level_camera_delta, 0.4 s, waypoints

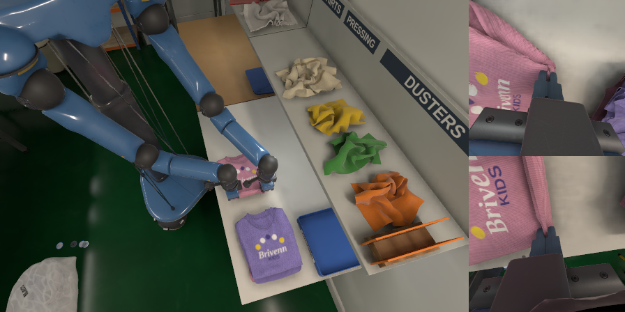R -35 969 370, 7 100 1, 24 -1 -97, 5. L 104 970 403, 0 100 0, 24 0 -97, 4. Base. Camera 1002, -3 86 51, 100 3 0

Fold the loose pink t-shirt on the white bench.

R500503496501500500495 L500502497500500500501 B500500500
